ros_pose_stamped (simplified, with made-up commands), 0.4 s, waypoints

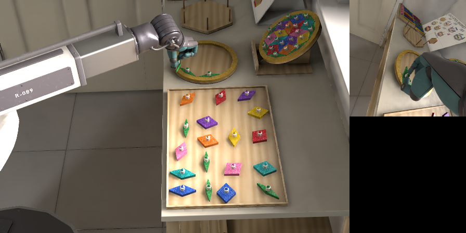R 526 508 45, 0 -1 -100, 20 98 -1, 0, tips 18 36 104, 19 58 104, 6 34 77, -8 29 70, -17 31 62. Camera 874 -870 1154, -19 70 -68, 97 22 -4
pose: {position: {x: 0.5257, y: 0.5081, z: 0.0454}, orientation: {x: 0.098, y: 0.995, z: -0.003, w: 0.001}}
gripper: {position: 0.0000}
thumb: {thumb_x: 0.0182, thumb_y: 0.0356, thumb_z: 0.1042}
index: {index_x: 0.0189, index_y: 0.0582, index_z: 0.1039}
middle: {middle_x: 0.0063, middle_y: 0.0337, middle_z: 0.0774}
ring: {ring_x: -0.0080, ring_y: 0.0292, ring_z: 0.0700}
little: {little_x: -0.0171, little_y: 0.0311, little_z: 0.0621}

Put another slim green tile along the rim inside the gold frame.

pose: {position: {x: 0.5177, y: 0.5676, z: 0.0382}, orientation: {x: 0.109, y: 0.994, z: 0.002, w: 0.003}}
gripper: {position: 0.0005}
thumb: {thumb_x: 0.0183, thumb_y: 0.0371, thumb_z: 0.1027}
index: {index_x: 0.0201, index_y: 0.0549, index_z: 0.1022}
middle: {middle_x: 0.0062, middle_y: 0.0332, middle_z: 0.0777}
ring: {ring_x: -0.0082, ring_y: 0.0290, ring_z: 0.0687}
little: {little_x: -0.0165, little_y: 0.0313, little_z: 0.0627}
